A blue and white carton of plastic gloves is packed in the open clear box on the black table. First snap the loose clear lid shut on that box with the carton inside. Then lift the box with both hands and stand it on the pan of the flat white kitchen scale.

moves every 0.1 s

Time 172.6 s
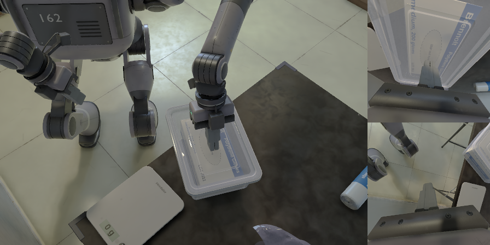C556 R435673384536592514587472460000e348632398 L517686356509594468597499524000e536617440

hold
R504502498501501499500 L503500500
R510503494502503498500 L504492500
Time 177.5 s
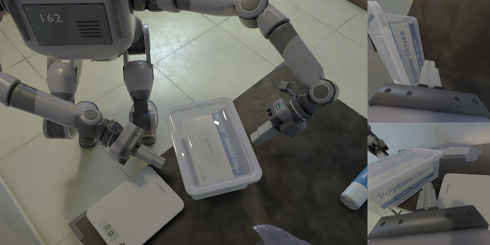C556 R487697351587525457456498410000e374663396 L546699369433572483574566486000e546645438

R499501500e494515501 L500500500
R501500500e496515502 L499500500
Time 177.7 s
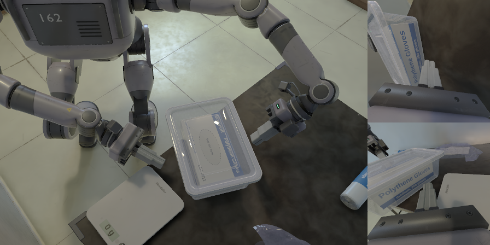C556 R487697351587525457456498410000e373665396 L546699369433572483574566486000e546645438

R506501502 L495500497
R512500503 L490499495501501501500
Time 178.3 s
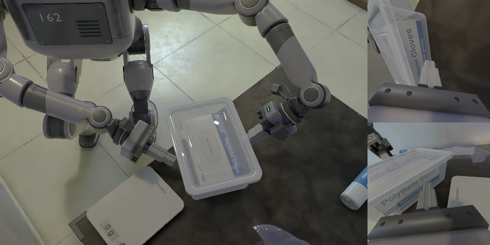C556 R495697352587525457457497410000e380668399 L539699366432571484573567486000e546643438

R510500503 L490499497
R510500503 L491499498
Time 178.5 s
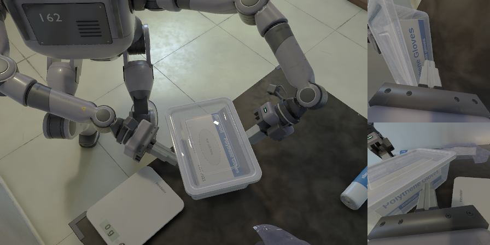C556 R496697353587525457456497410000e382668399 L538699366432572484573566486000e546642439

R506500502 L494499499
hold
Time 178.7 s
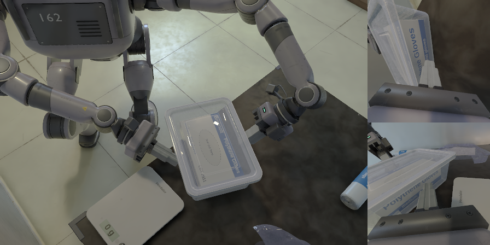C556 R497697352586525456456497410000e383668400 L537699366433572484574566487000e546642439

hold
R506500505 L494499498
R507500505 L492499498
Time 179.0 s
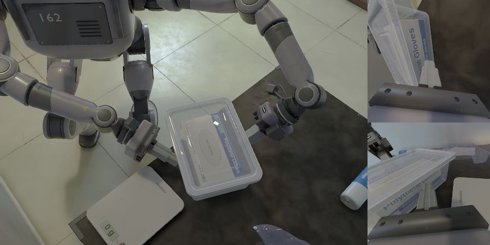C556 R497697352586525456455497411000e383668400 L537699366433572484574566487000e546642439

hold
R507501506
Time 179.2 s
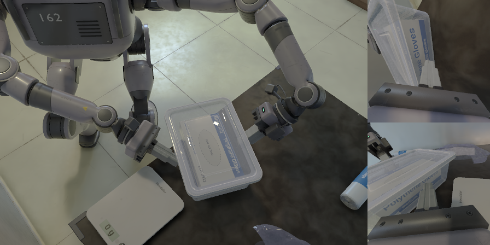C556 R497697352586525456455497411000e383668400 L537698366433572483574566487000e546642440

hold
hold
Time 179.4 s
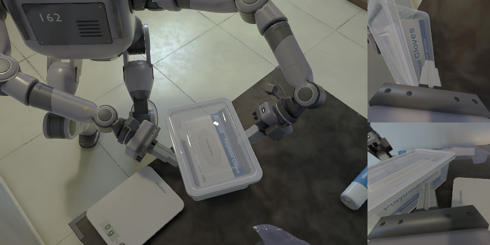C556 R497697352586525456455497411000e383668400 L537698366433572483574566487000e546642440

R508492506 L493491498
R508483506 L493483498
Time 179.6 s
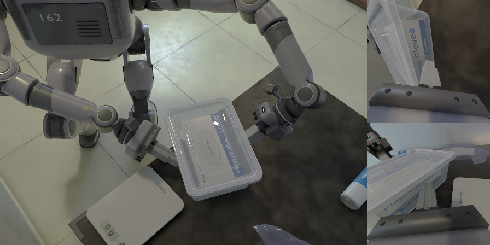C556 R497697352586525456455497411000e383667400 L537698366433572484574566487000e546642440

R508476508500497499500 L492476498
R507478508 L492476498
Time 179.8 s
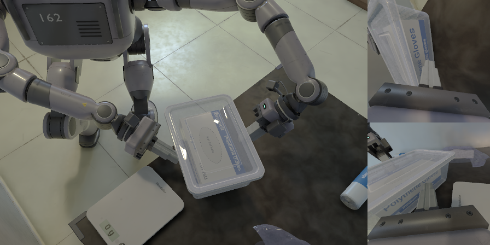C556 R497692352586525456455497411000e383663399 L537694366433573484574566488000e546640440

R507486507 L492484498
hold
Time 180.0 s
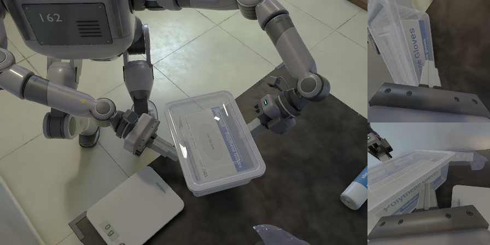C556 R497689352586525456455497411000e383660399 L537691365433573484575565488000e546639441

L493496498
hold
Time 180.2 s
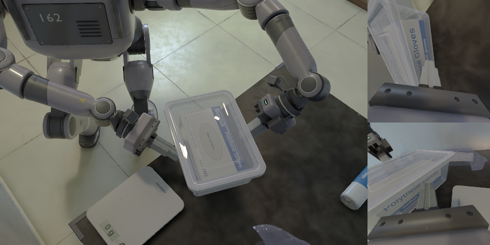C556 R497689352586525456455497411000e383660399 L537690365433573484575565488000e546639441

R506498507 L492496498
R502498503 L487497494
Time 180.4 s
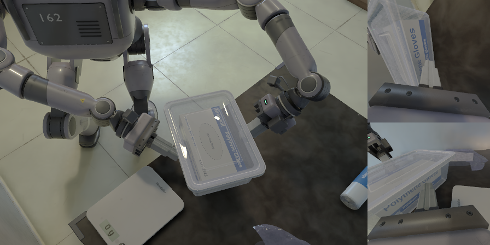C556 R497689352586525456455497411000e383660399 L537690365433573484575566488000e546639441

R496498498 L481496490499501502500
R489498492500496500500 L473496485499500502500
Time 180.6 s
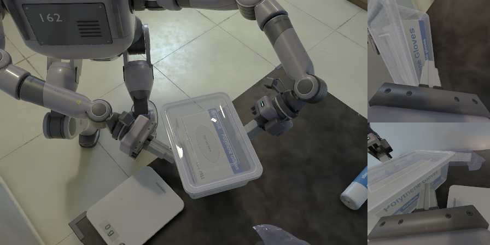C556 R494689349586525456455498411000e381659398 L534691363433573483575566488000e546639440

R483498488500495500500 L468495481499499502500
R479497483500494499500 L463495478499498502500
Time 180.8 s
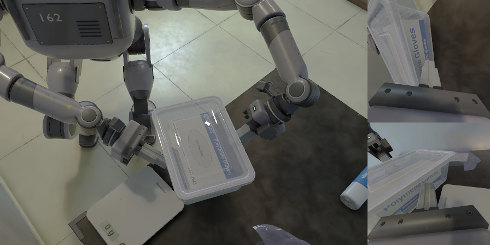C556 R489689345587525458457498410000e378658397 L528690360434573482575566490000e545638438

R477497481500493499500 L460495477499497502500
R476497480500493500500 L459495477499497501500
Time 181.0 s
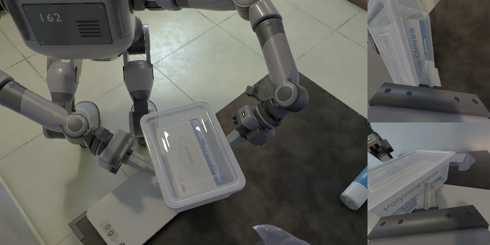C556 R484689341588525460459498409000e373657396 L523690356434573481575566491000e543636437

R476498480500493500500 L459495476499496501500
R475498479500493499500 L458495476499496502500e492500487
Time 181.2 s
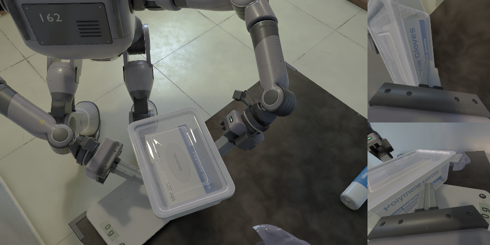C556 R477689335589525463462498407000e370656395 L516690352435573478576565494000e542635434

R476497479500492499500 L458495476499496502500
R476497479499493500500 L458496476499497502500
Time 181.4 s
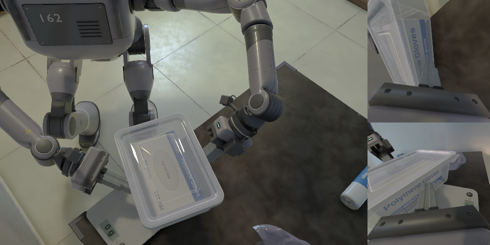C556 R469688328591525468467498406000e368657395 L507690346436573475576565498000e540635432

R476497481499494500500 L459495476498498502500
R479502484500495500500 L462498478499499502500e487503482
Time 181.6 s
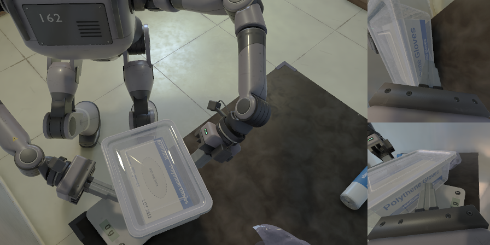C556 R462688323592525470469497405000e368657395 L499690342437573474576565499000e537634428

R484505488 L468501481499499502500
R493509495 L477505487
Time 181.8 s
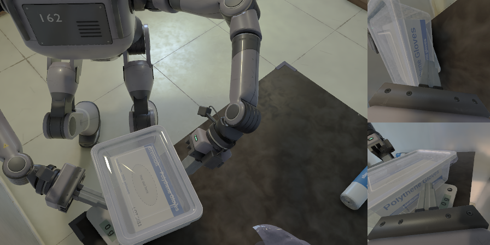C556 R458690320592525470470498405000e368659395 L495691339437573473576565500000e535636425

R500511500 L485508492
R505512504 L490508496
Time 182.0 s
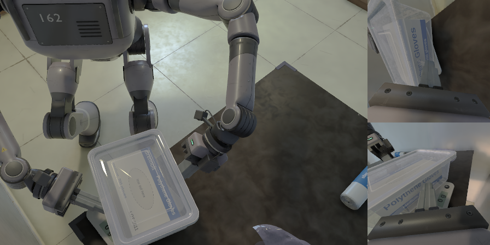C556 R456692318592525470470498405000e369661395 L493694338437573473576565500000e534636423

R507510506 L492507497
R508506507 L493503498
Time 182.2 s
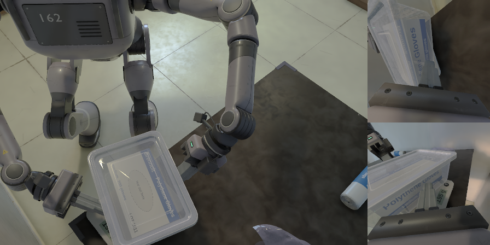C556 R456694318592525470470498405000e370663395 L493695338437572473575566500000e534637423

hold
hold
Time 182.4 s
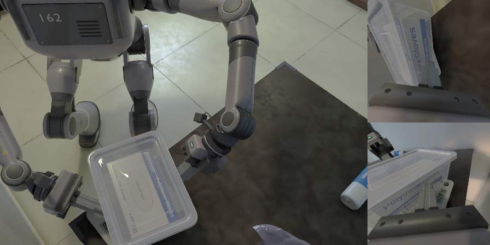C556 R456694318592525470470498405000e370664395 L493695338436572472575566499000e534638423

R504500505 L499501502
R498500502 L505501504
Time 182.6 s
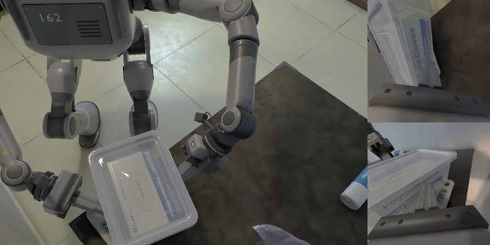C556 R456694319592525471470498405000e370664395 L494695338436572473575566499000e534638423

R488500497 L513501507
R478498492 L521499510
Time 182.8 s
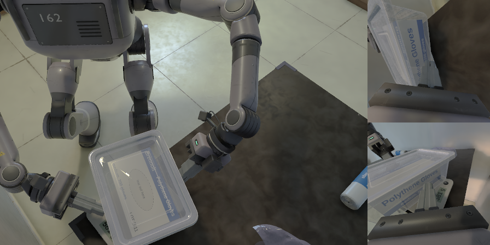C556 R453694318593525472472498404000e370664395 L497695340436572473575566499000e535638424

R470492490 L527493516
R469484493500499500540e475484496 L527485520500500500540
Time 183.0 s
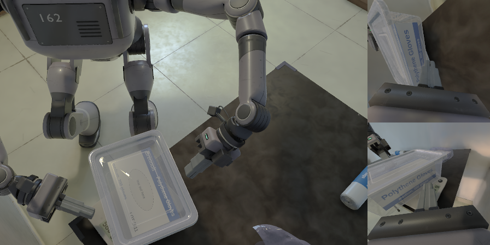C556 R448693316593525472472498404000e366663395 L501694342436572473575567499000e538638428

R473473500500500500540 L519474521500500500540e511487522
R480466508500500500540 L508466520500501500540e508483522
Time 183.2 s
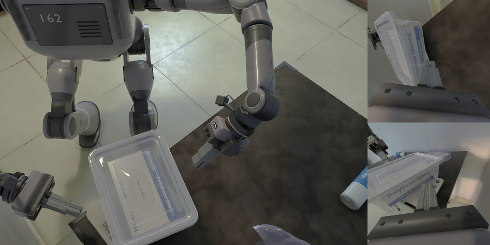C556 R441686316593525472472498404015e359658394 L506687347436572473575567498017e541636433

R485462512500500500540 L501462519500501500540e507486521
R489467512500499500540 L500467517501500500540
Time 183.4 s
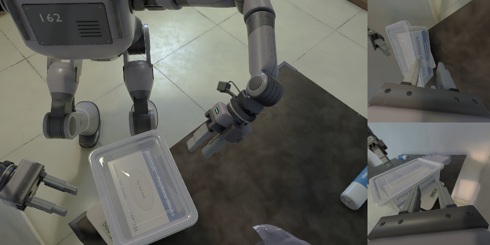C556 R438678319593525472472498404055e351650394 L507679351436572473575566498040e543633437

R493475510500499500540 L500475512501500500540
R494482506500500500525 L500482508500500500540
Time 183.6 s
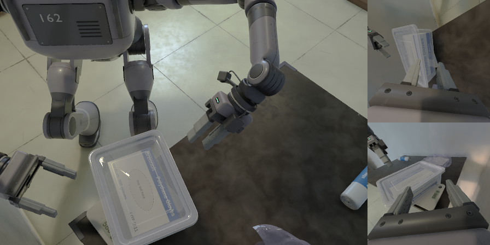C556 R437673321593525473472498404093e347646395 L507674354436572473575566498048e544631440

R497490503 L500491505500500500540
R499497501 L500497502500500500530
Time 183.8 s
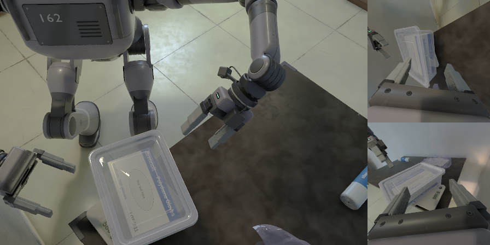C556 R436672322593525472472498404094e345644395 L507673355436572473575566499080e544631442

hold
L500500499
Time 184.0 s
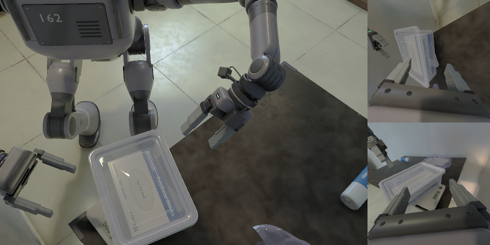C556 R436672322593525472472498404094e345644395 L507673355436572473575566499080e544631442

hold
hold
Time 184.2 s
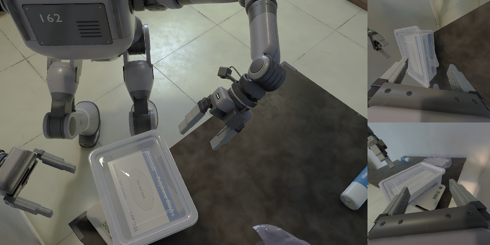C556 R436672321593525472472498404094e345644395 L507673354436572473575566498094e544631442

hold
hold
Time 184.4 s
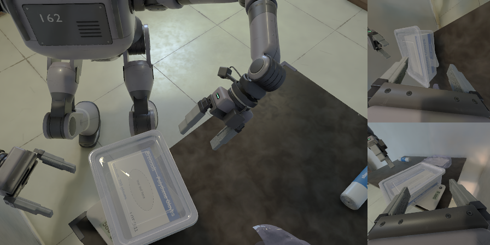C556 R436672322593525472472498404094e345644395 L507673354436572473575566498094e544631442

hold
hold
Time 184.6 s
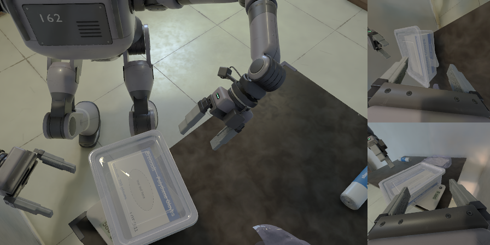C556 R436672321593525472472498404094e345644395 L507673354436572473575566498094e544631442

hold
hold
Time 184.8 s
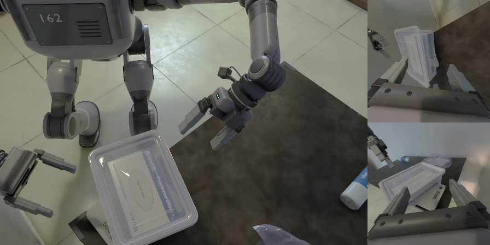C556 R436672321593525472472498404094e345644395 L507673354436572473575566498094e544631442

hold
hold
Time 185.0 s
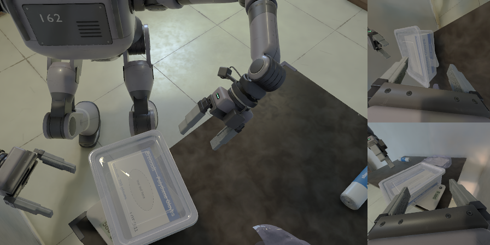C556 R436672321593525472472498404094e345644395 L507673354436572473575566498094e544631442

done
